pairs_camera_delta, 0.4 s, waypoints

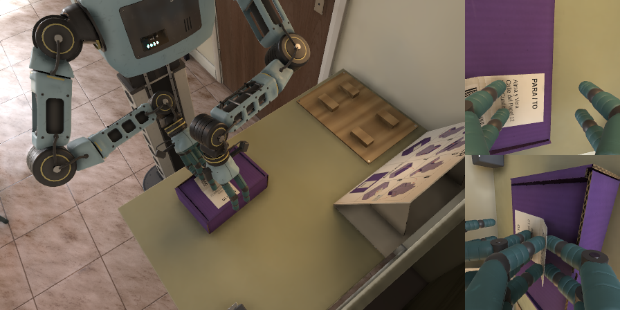R -76 48 996, 53 83 19, -42 7 90, 0, tips 18 -4 131, 19 9 131, -19 7 131, -19 -7 131. L -8 99 950, 21 69 69, 61 46 -64, 80, tips 18 48 131, 19 -48 131, -19 -48 131, -19 48 131. Base. Camera 938, -5 -55 -83

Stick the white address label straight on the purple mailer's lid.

R: position x=+3 y=+1 z=-5 rotation rx=+0.0 ry=+0.0 rz=-0.1 grip=+25 thumb thumb_x=+0 thumb_y=-14 thumb_z=+0 index index_x=+0 index_y=+15 index_z=-1 middle middle_x=+0 middle_y=+12 middle_z=+0 ring ring_x=+0 ring_y=-13 ring_z=+0 | L: position x=-13 y=+12 z=-2 rotation rx=-0.5 ry=+0.3 rz=-0.3 grip=+1 thumb thumb_x=+0 thumb_y=+0 thumb_z=+0 index index_x=+0 index_y=+0 index_z=+0 middle middle_x=+0 middle_y=+0 middle_z=+0 ring ring_x=+0 ring_y=+0 ring_z=+0 | base forward=+0 left=+0 turn_left=+0.0
